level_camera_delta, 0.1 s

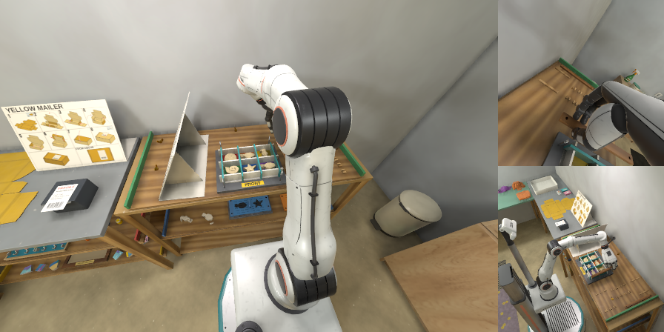R 138 512 666, 1 100 1, 99 -2 16, 15, tips 21 47 176, 35 83 178, 10 84 178, -14 61 80, -31 60 72. Base. Camera 652, 0 77 64, 100 0 0

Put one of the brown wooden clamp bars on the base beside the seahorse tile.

R481501470499500500485t504534487i497483494m498485492r500500500l501500500 B500500500
